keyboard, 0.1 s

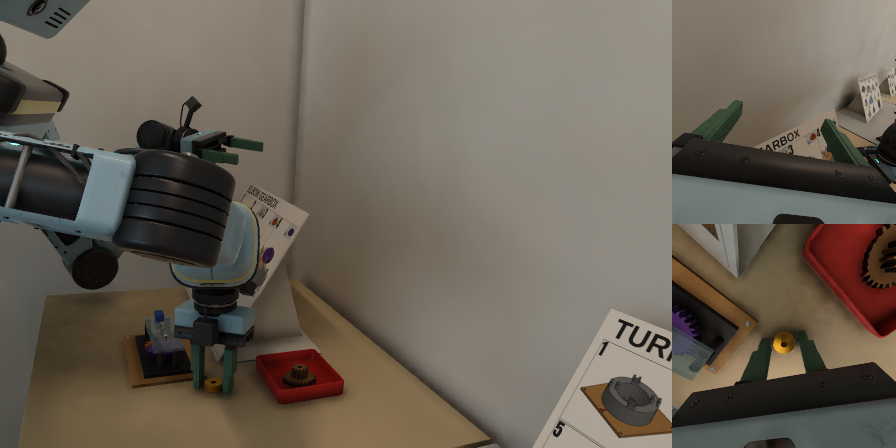R -162 412 792, 0 100 0, 98 0 -19, 38. L -184 79 1153, 96 6 -28, -28 18 -94, 110. Base. Camera 428, 1 19 98, 100 -7 0

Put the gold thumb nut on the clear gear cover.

R> x17
